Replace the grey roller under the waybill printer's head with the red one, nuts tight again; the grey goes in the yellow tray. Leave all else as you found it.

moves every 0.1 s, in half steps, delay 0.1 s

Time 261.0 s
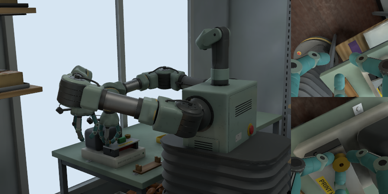C512 R456643673490598517521486597023t500482645i519510646m485511645e525574695 L438620621500600500426500567036t500526647i522487646m478487647e446561551

R504496501487652529500i485495493m507492496
R504496501486652528500e500538503
R504498501486652528500
R504498501486652528500t500509497i487495494m507494497
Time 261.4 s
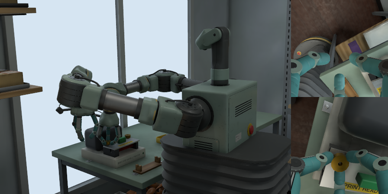C512 R456642673490598518586500551023t500481646i518510646m484509644e525578696 L438620622500600500426500567036t500526647i522487646m478487647e446561551

R504498501486650528500
R504498501484650529500i489496495m506496498
R504498501484650529500
R504498501484652529500t501511495m507496497
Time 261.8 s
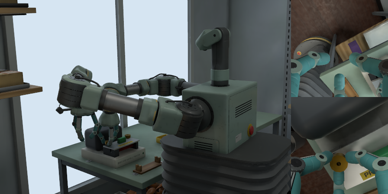C512 R456642673490598518595515472023t500480647i517509645m484508645e524583696 L439620621500600500426500567036t500526647i522487646m478487647e446561551

R504498501486652528500m508496497e494522495
R504498501486652528500e498514496
R506498500486650528500i491496496e494508495
R504498501486650528500e498506496
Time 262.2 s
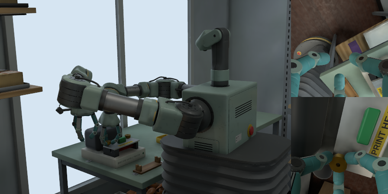C512 R457642673490598518532520407023t500480647i515509645m482509646e524587696 L438620622500600500426500567036t500526647i522487646m478487647e446561551

R504498498486650530500i492496497m510494495e496504496
R503498500484650529500e496502496
R503500500486650530500
R504498501484650529500e496516496
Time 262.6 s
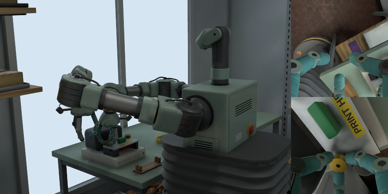C512 R457642673490598518452511413022t500481646i515509644m482510646e524588696 L439620621500600500426500567036t500526647i522487646m478487647e446561551

R504498501484652529500t500509496i493496497m511492494
R504498501484652529500
R504498501486650528500
R504498501488618522500t500507497i493494497m512491493e498542490
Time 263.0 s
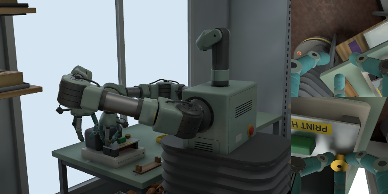C512 R457642673490598518403495475023t500482645i516510645m482511646e524592696 L438620621500600500426500567036t500526647i522487646m478487647e446561551

R504498501492574515500
hold
Ri490495496
hold
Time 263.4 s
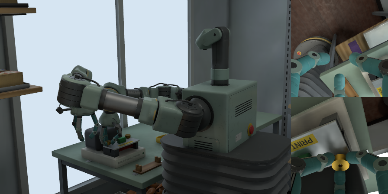C512 R457642673490598518401489507023t500483645i517510645m482511646e524595695 L438620621500600500426500567036t500526647i522487646m478487647e446561551

hold
Rt500505498i491495496m510491494
Rt500502499i496498498m505496497
Rt500499500i501500500m499500500
Rt500498500i501501500m498501500
Rt500497500i502501500m498501500
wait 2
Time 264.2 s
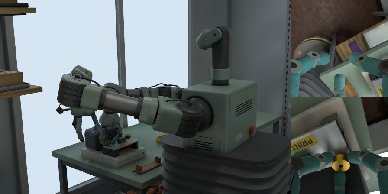C512 R457643673490598518401488507028t500480645i519512646m480512646e524596695 L439620622500600500426500567036t500526647i522487646m478487647e446561551

R501492499505466494500
R503484497508420485500
R503482497512380478500
R504486498514358472500t500499500e499442504
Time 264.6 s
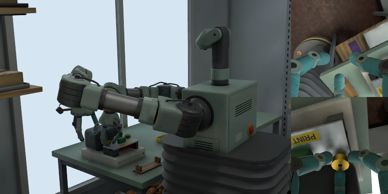C512 R457642673490598518401493485029t500479645i520512646m480513646e524594695 L439620622500600500426500567036t500526647i522487646m478487647e446561551

R504492498516348471500t500498501e500442503 Le499504507
R504494501516346471500t500497501i501500501
R504496501516344471500m499500500
R504498501516344471500i501500501
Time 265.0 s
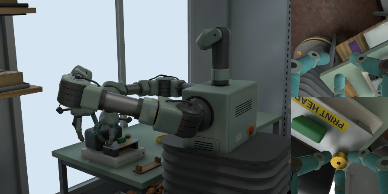C512 R457641673490598518444510418031t500477646i520512646m480513646e524585696 L439620621500600500426500567036t500526647i522487646m478487647e446561551

R503498500516344471500
R503496500516344471500
R503496500516344471500t500499500
R503496500516344471500
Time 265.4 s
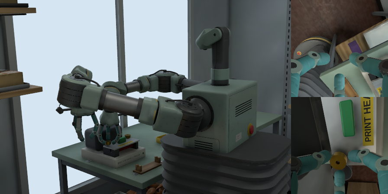C512 R457641673490598518526520406032t500476646i521512647m479513646e524579696 L439620622500600500426500567036t500526647i522487646m478487647e446561551

R503498500516344471500
R503498500516344471500
R503498500516344471500
R504496501516344471500
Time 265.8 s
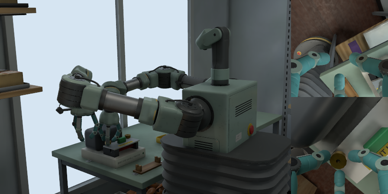C512 R457641673490598518590517459033t500475646i521512647m479513646e525573695 L439620621500600500426500567036t500526647i522487646m478487647e446561551

R504496501516342471500
R504496501516342471500
R503498500516344471500
R503498500516344471500
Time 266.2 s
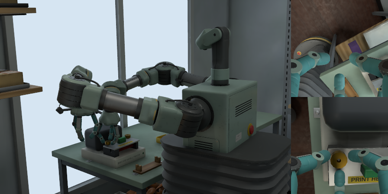C512 R457641673490598518591502542033t500475646i521512647m479513646e525568694 L439620621500600500426500567036t500526647i522487646m478487647e446561551

R503498500516344471500
R503496500516344471500e498492493
R503496500516344471500
R503498500516344471500e495498493
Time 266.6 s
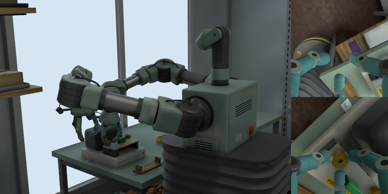C512 R457641673490598518528485595033t500475646i521512647m479513646e524565692 L439620621500600500426500567036t500526647i522487646m478487647e446561551

R504500501516342471500
R503504503516342471500
R503506503516342471500
R501508501516344471500
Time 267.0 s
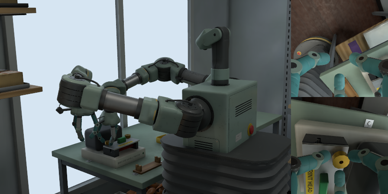C512 R457641673490598518437480575033t500475646i521512647m479513646e524563691 L439620622500600500426500567036t500526647i522487646m478487647e446561551

R501506501513378477500
R501504501508424485500
R504500501
R504498501501486499500
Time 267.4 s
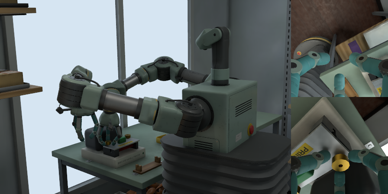C512 R457643673490598518406485531033t500476646i521512647m479513646e524562690 L439620621500600500426500567036t500526647i522487646m478487647e446561551

hold
hold
Rt500500501i498499500m501499500
Rt500504500i496497500m504497500
hold
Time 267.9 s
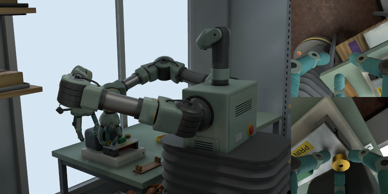C512 R457643673490598518405485529033t500476646i520512647m479512646e524562691 L439620622500600500426500567036t500526647i522487646m478487647e446561551

R503498500t500502500i499499500m502499500
Rt500502499i495498498m503498498
Rt500505498i491495496m508496496
Rt500508496i487493493m511494494
hold
R503496500500502500500t500505498
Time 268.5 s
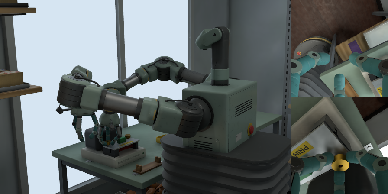C512 R457643673490598518405485529024t500482645i518510646m482510646e524562690 L438620622500600500426500567036t500526647i522487646m478487647e446561551

R504496501496534507500
R506496500492580515500i489494495m511495495
R506496500487622523500i489495495e498524509
R504496498486644528500
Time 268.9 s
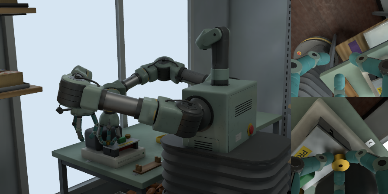C512 R457643673490598518415482550024t500481645i518509646m483510645e524563691 L438620621500600500426500567036t500526647i522487646m478487647e446561551

R503496500484652529500
R503496500484656529500i487495494m509494496
R503496500484656529500
R504496501484656529500i486496493m507494496
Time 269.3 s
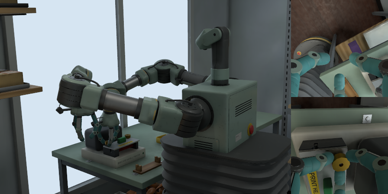C512 R457643673490598518492481598023t500481645i519509647m484510645e524567692 L439620622500600500426500567036t500526647i522487646m478487647e446561551

R504496501486656530500
R504496501485658532500
R504498501485658532500i486497494m506497498
R504496501485658532500t500504498i489499496m502499500
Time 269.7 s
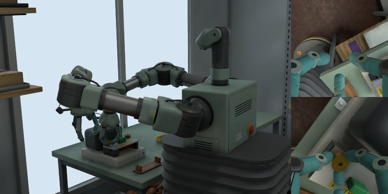C512 R457643673490598518570494571023t500480646i519509646m484508644e524570694 L438620621500600500426500567036t500526647i522487646m478487647e446561551

R504496501484656529500
R506496500484656529500t500506497i489497495m504498499e497536506
R504498498484658529500t500508497m507497498
R504498498484658529500t500509496i489496495m508497497
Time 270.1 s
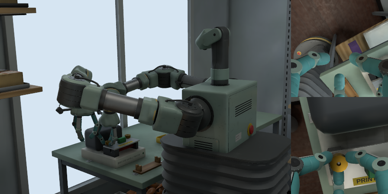C512 R457643673490598518599511494023t500479646i516509646m483508645e524574695 L438620622500600500426500567036t500526647i522487646m478487647e446561551

R504498498484658529500i490496495
R504496498486656530500
R504496501486656530500i491496496
R504496501486656530500
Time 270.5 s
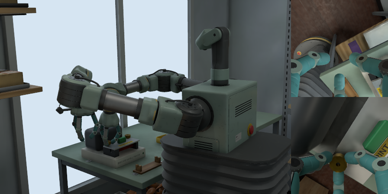C512 R457643673490598518567520428023t500479646i516509645m482508645e524578696 L439620622500600500426500567036t500526647i522487646m478487647e446561551

R504496501483658531500
R504498501483658531500
R504498501483658531500i493495497m509495496e497546497 Le499502507
R503498500486656530500
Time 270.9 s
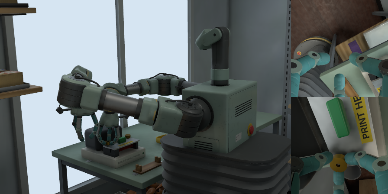C512 R457643673490598518476515404023t500480645i515509645m482510646e525584697 L439620621500600500426500567036t500526647i522487646m478487647e446561551

R503498500484656529500
R504498501484656529500i494495498m510494495
R504498501484658529500
R504498501484656529500
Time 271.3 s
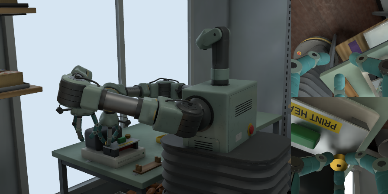C512 R457642673490598518417502445023t500481645i515510645m482510646e524589696 L438620621500600500426500567036t500526647i522487646m478487647e446561551

R504500501488624525500t500506497i493493496m510492494
R504498501494578516500
hold
hold
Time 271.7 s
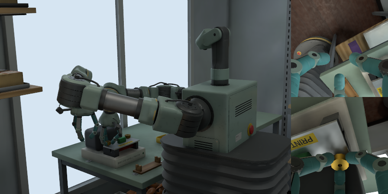C512 R456642673490598518401488506023t500482644i517510646m482511646e524595696 L438620621500600500426500567036t500526647i522487646m478487647e446561551

hold
hold
Rt500505498i492495496m508492495
Rt500502499i496498498m504496498
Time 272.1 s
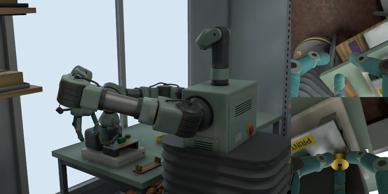C512 R456642673490598518401488508023t500482644i517510646m482511646e524595696 L438620621500600500426500567036t500526647i522487646m478487647e446561551

Rt500499500i501500500m499500500
R506494500504464493500t500498500i501500500m499501500
R506486497509418484500i501500500
R506484497513378477500
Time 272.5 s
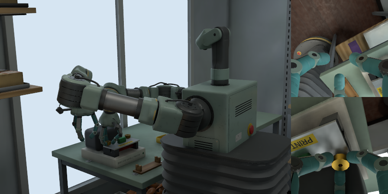C512 R457642673490598518401490500027t500480644i518511646m481512646e524594696 L439620622500600500426500567036t500526647i522487646m478487647e446561551

R503486497516356474500t500501500
R503492500514348472500
R503494500516346471500t500499501i501501500m499500500
R504496501516344471500t500497501i502501500
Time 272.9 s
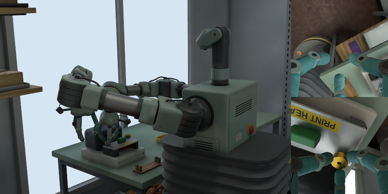C512 R457641673490598519427505431026t500481644i519511646m481512646e524587696 L439620621500600500426500567036t500526647i522487646m478487647e446561551

R503496500516344471500t500496502i502501501
R503498500516344471500m499500500
R503498500516344471500t500498501
R503496500516344471500m499500500
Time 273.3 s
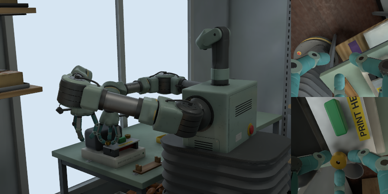C512 R457641673490598518504519402031t500477646i521512647m480512646e525581696 L439620622500600500426500567036t500526647i522487646m478487647e446561551

R504496501516344471500t500499500
R504496501516344471500
R504496501516344471500i500501500
R503498500516344471500
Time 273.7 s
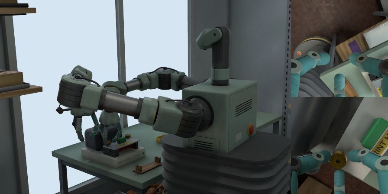C512 R457641673490598518578519441032t500476646i521512647m479512646e525575696 L439620621500600500426500567036t500526647i522487646m478487647e446561551

R503496500516344471500
R503498500516344471500
R503496500516342471500
R503498500516342471500
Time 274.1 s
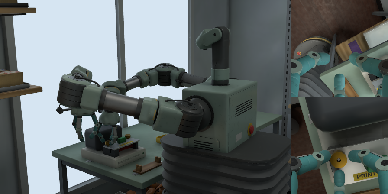C512 R457641673490598518595504532032t500476646i521513647m479512646e524569694 L439620621500600500426500567036t500526647i522487646m478487647e446561551

R503496500516342471500
R504498501516344471500
R504498501516344471500
R504498501516344471500e497498494
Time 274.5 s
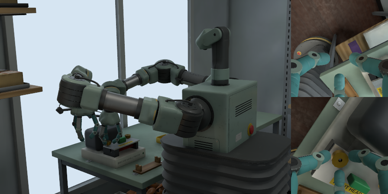C512 R457641673490598518548489587032t500476646i521513647m479512646e524566693 L439620621500600500426500567036t500526647i522487646m478487647e446561551

R503498500516344471500
R501500501516342471500
R501502501516342471500
R501506501516342471500
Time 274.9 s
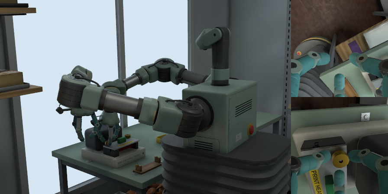C512 R457641673490598518465479591032t500476646i521513647m479512646e524564692 L439620622500600500426500567036t500526647i522487646m478487647e446561551

R501508501516346471500
R503508503512378478500
R503504503508424485500
R504500501
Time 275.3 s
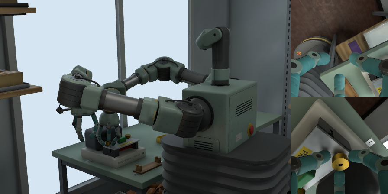C512 R457642673490598518409483538032t500476646i521513647m479512646e524563691 L439620621500600500426500567036t500526647i522487646m478487647e446561551

hold
R503498500500496500500t500499501
hold
Rt500500501i498498500m501500501
Rt500505500i496497500m504498500
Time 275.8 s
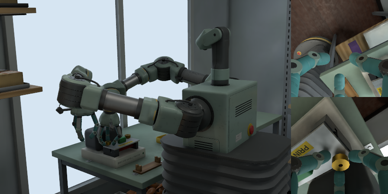C512 R457643673490598518406485529032t500476647i521513647m479512646e524563690 L439620621500600500426500567036t500526647i522487646m478487647e446561551

hold
Rt500503499i496498499m504498499
Rt500504498i493496496m507496497
R504498501496532507500t500507496i488493494m511494494
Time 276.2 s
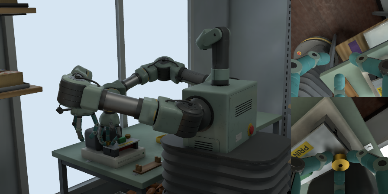C512 R457643673490598518406485529026t500480647i519511647m481511647e524563690 L438620621500600500426500567036t500526647i522487646m478487647e446561551

R504496501492578515500t500508496i488493494m512494494
R506496500488618522500t500507497
R504496498487640526500i488495494m509493495
R504496498486648528500e496528507
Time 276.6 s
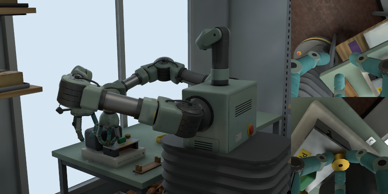C512 R457643673490598518420481557023t500482645i518509646m484511646e524563691 L438620622500600500426500567036t500526647i522487646m478487647e446561551

R503496500484652529500i487496494
R504496501483654531500
R504496501486654530500
R504496501486654530500i486496494m506493497
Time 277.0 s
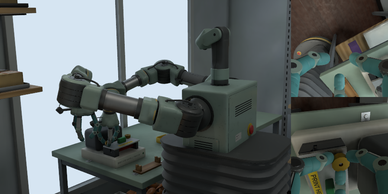C512 R457643673490598518500482598023t500481645i519509646m485510645e524568693 L438620622500600500426500567036t500526647i522487646m478487647e446561551

R504496501484652529500
R504496501484652529500
R504496501484652529500
R504496501484654529500
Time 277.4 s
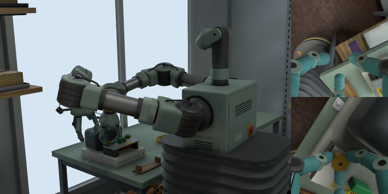C512 R457643673490598518574495567023t500480646i518509646m485509644e524571694 L438620621500600500426500567036t500526647i522487646m478487647e446561551

R503496500486654530500i489496495m504496499
R503496500486654530500t500506497i492498497m501498500
R503498500486654530500i493498497
R506498500484654529500m503497499
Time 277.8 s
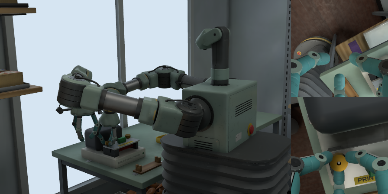C512 R457642673490598518600510501023t500479646i517509646m483509645e524573695 L439620621500600500426500567036t500526647i522487646m478487647e446561551

R506498500484654529500i494497497e500540506
R506498500484652529500
R503498500484652529500
R503498500484652529500
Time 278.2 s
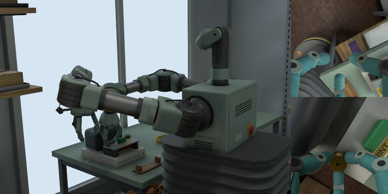C512 R457642673490598518565520427024t500479646i516509645m482509646e525578696 L438620622500600500426500567036t500526647i522487646m478487647e446561551

R503498500484652529500t500508497i496498499m506496498
R504498501488620522500
R504498501492576515500m507494496
Ri495497498m508494495
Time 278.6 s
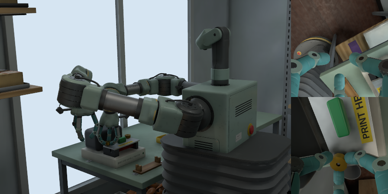C512 R457642673490598518491517402023t500480646i515509645m481510647e525584697 L439620622500600500426500567036t500526647i522487646m478487647e446561551

Ri495496498m508493495
Rt500508497m509493495
Rt500508496i494495497m510492494
Rt500508497m509493495
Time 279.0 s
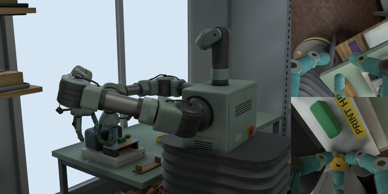C512 R457643673490598518475515404024t500480646i515509645m481510646e525585697 L438620621500600500426500567036t500526647i522487646m478487647e446561551

Rt500503499i497498499m504497498
Rt500499500i501500500m499500500
Rt500498500i502501500m498501500
Rt500498500i502501500
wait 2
R501492499503468494500
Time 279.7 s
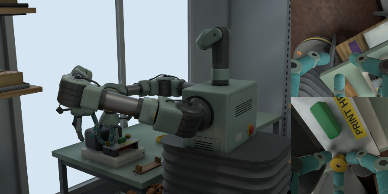C512 R457643673490598518475515404028t500478646i517510645m479511647e525585697 L439620622500600500426500567036t500526647i522487646m478487647e446561551

R503484497508422485500
R503482497512382478500
R504486498516360474500i501501500
R504492498516352474500t500499500i503501501m500501500
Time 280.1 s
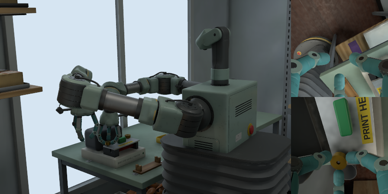C512 R457641673490598518526520405028t500478646i517510645m479511646e524580696 L439620622500600500426500567036t500526647i522487646m478487647e446561551

R506496500516348471500t500498500i503502501e498472493
R504496501516348471500
R503498500516348471500i502501501
R503496500514348472500
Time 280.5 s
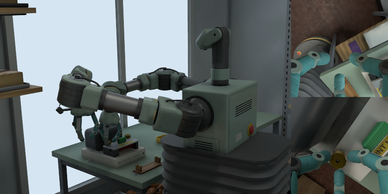C512 R457641673490598518583518448031t500476646i520512646m479512646e525576696 L439620621500600500426500567036t500526647i522487646m478487647e446561551

R503498500514348472500
R503496500514348472500
R503498500516346471500
R503496500516346471500
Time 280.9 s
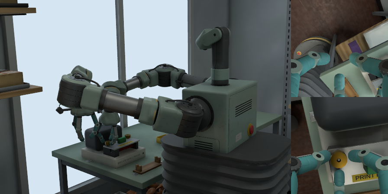C512 R457641673490598518593503537032t500476646i521512646m479512646e524570694 L439620622500600500426500567036t500526647i522487646m478487647e446561551

R504498501516346471500
R504496501514348472500
R504498501514348472500
R503496500514348472500e498490493
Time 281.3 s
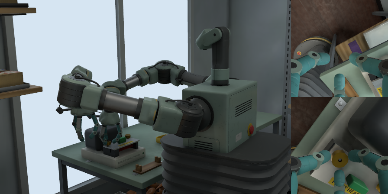C512 R457641673490598518544488589032t500476646i521512646m479512646e524567693 L438620621500600500426500567036t500526647i522487646m478487647e446561551

R503498500517348472500
R503500500516348471500
R501504501516346471500
R503506503516346471500
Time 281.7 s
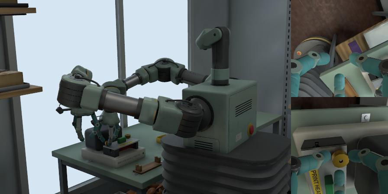C512 R457641673490598518463479590032t500476646i521512646m479512646e524564692 L439620622500600500426500567036t500526647i522487646m478487647e446561551

R503508503514348472500
R503506503512380478500
R501504501508424485500
hold
